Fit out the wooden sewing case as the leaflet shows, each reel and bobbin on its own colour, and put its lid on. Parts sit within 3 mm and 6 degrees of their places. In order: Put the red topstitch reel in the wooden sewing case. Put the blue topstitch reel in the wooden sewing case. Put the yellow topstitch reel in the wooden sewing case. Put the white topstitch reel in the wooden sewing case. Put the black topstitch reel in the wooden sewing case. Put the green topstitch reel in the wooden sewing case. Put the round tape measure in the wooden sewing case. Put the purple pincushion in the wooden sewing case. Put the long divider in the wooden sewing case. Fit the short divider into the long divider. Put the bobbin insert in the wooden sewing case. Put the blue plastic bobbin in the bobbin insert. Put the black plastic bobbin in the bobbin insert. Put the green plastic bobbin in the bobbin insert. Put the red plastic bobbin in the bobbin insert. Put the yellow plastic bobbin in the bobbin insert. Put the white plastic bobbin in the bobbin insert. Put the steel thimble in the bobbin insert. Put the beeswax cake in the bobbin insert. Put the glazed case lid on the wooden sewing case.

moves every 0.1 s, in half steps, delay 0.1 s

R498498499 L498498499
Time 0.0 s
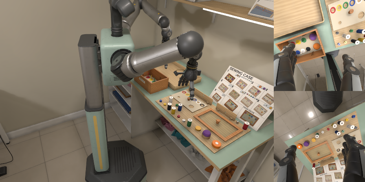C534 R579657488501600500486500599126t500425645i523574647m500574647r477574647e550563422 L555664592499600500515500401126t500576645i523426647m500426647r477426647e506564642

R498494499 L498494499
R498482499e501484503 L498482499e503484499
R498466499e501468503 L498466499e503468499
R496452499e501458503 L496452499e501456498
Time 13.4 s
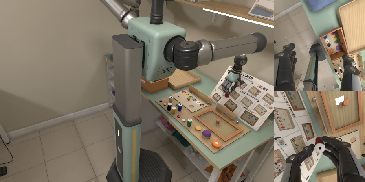C534 R666685531497600499403497474025t500479645i523515646m500522648r477515646e640578475 L497638632500600499600500502126t500576645i523426647m500426647r477426647e435539590

B479533576
B479535580
B479535580
B479535581
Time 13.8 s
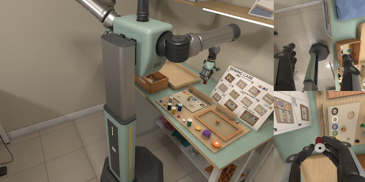C534 R634685578497600498413497450025t500479645i523515646m500522648r477515646e625578513 L445638632500600499596500528126t500576645i523426647m500426647r477426647e400539577

B479534579
B479534578
B480533575
B482531570
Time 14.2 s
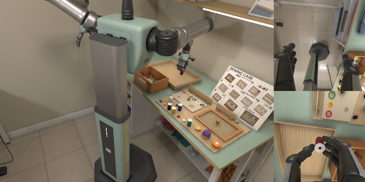C534 R594685613498600498428497431025t500479645i523515646m500522648r477515646e601578548 L398638620501600499586500550126t500576645i523426647m500426647r477426647e367539555

B483528564
B485526558
B487523552
B489520544
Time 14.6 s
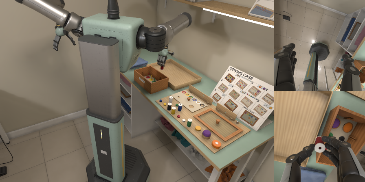C534 R560685632498600497441497419025t500479645i523515646m500522648r477515646e576578571 L365638603501600499576500565126t500576645i523426647m500426647r477426647e345539532

B491516536
B493512527
B496507517
B498504508
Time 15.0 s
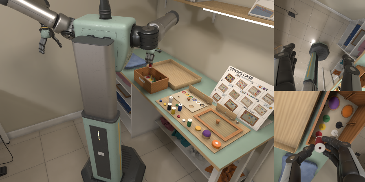C534 R532685642499600497453497412025t500479645i523515646m500522648r477515646e559578582 L343638587501600500567500575126t500576645i523426647m500426647r477426647e334539517

hold
hold
hold
hold
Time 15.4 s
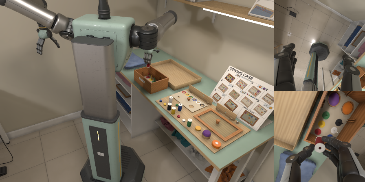C534 R530685643499600497454497411025t500479645i523515646m500522648r477515646e557578584 L342638586501600499566500575126t500576645i523426647m500426647r477426647e333539515

hold
hold
hold
hold
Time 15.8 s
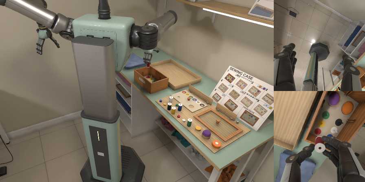C534 R529685643499600497454497411025t500479645i523515646m500522648r477515646e557578584 L341638586501600500566500576126t500576645i523426647m500426647r477426647e333539515

R506508500
R509518504499502502500
R507532503
R504546501
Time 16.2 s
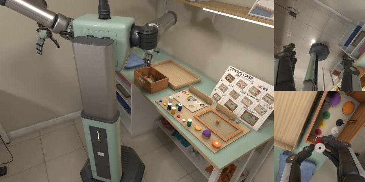C534 R530687644498600497453496412025t500479645i523515646m500522648r477515646e557580584 L341638586501600500566500575126t500576645i523426647m500426647r477426647e333539515

R501554498
R501552498
R501538498
R501526496
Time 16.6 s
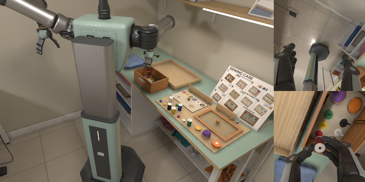C534 R531698644498600497453496412025t500479645i523515646m500522648r477515646e554587585 L341638586501600499566500575126t500576645i523426647m500426647r477426647e333539515

R501520496
R501518498
R501516496503500499500
R501516496505500498500
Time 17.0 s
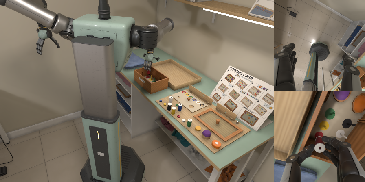C534 R531703644498600497453496412025t500479645i523515646m500522648r477515646e553591586 L341638586501600500566500575126t500576645i523426647m500426647r477426647e333539515

R501514496508500495500
R501514496514500492500
R501516496515500493500
R501516496515500493500
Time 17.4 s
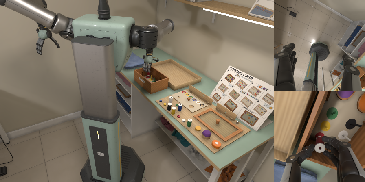C534 R530707644502600504453504412025t500480645i523515646m500522648r477515646e555592585 L341638585501600500566500575126t500576645i523426647m500426647r477426647e333539515

R503516497515502493500
R501516496515500493500
R501516496516500491500e508518495
R501516496516500491500e509520493
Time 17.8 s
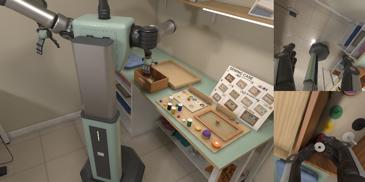C534 R530709644507599514453515413025t500480645i523515646m500522648r477515646e558593583 L341638585501600500566500575126t500576645i523426647m500426647r477426647e333539515

R501514496515500493500e509518493
R501512498515500493500
R501512496510500495500
R501514496505500498500
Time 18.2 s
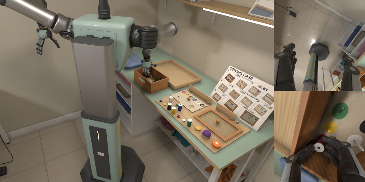C534 R530713644514595526455530416025t500479645i523515646m500522647r477515646e560597582 L341638586501600500566500575126t500576645i523426647m500426647r477426647e333539515

hold
hold
R501500498
hold
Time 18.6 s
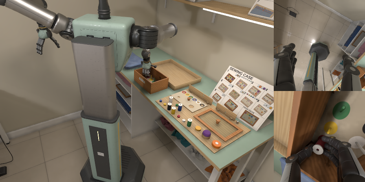C534 R530715643515595528455532416025t500478645i523515646m500521647r477515646e560598582 L341638586501600500566500575126t500576645i523426647m500426647r477426647e333539516

Rt500503499m500495499
R501500496t500501500m500499500
R500502494t500499500m500501500
Ri500501500r500501500
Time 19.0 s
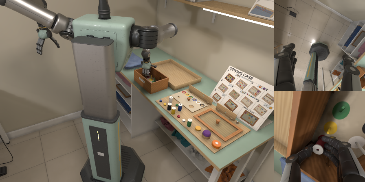C534 R530715643515595528455532416025t500479645i523515646m500521647r477515646e560598582 L341638586501600500566500575126t500576645i523426647m500426647r477426647e333539515

Rt500499500i500502500m500501500r500502500
Rt500499500m500501500
Rt500497500i500504500m500504500r500504500
Rt500495499i500507500m500505499r500507500
